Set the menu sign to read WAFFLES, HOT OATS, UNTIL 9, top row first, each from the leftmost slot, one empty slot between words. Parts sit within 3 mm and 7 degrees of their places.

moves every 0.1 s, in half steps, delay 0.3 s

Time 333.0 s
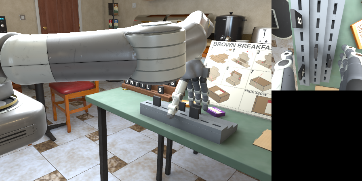C517 R545571434494600494569509572152t500407676i530590678m500590678r470590678e509513349

R488416489e486438495
R478412477e480430484
R468414467e473432470
R460418460e469436463
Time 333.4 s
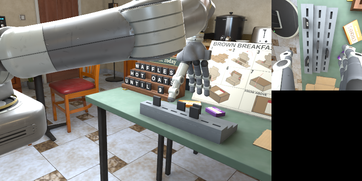C517 R545556433494600494569509572152t500407676i530590678m500590678r470591678e507503349

R459428459
R462438462
R475458471e465444476
R491482486e477462490
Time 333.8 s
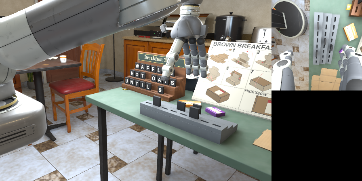C517 R538539427495600494569508572152t500407676i530590678m500590678r470590678e501488343

Re492484500
hold
R499500499500500500500
hold
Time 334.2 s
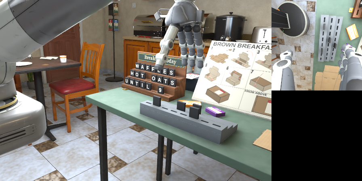C517 R533529421495600494569508572152t500407676i530590678m500590678r470590678e495477337

R500500500
hold
hold
hold
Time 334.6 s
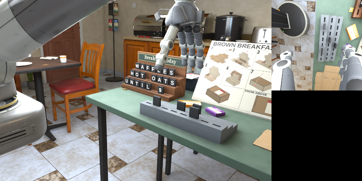C517 R533529421494600494569508572152t500407676i530590678m500590678r470590678e494477337

hold
hold
hold
hold
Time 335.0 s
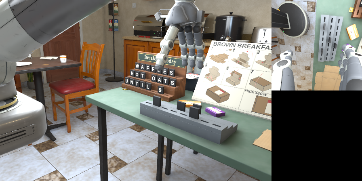C517 R533530421494600494569508572152t500407676i530590678m500590678r470590678e494477337

hold
hold
hold
hold
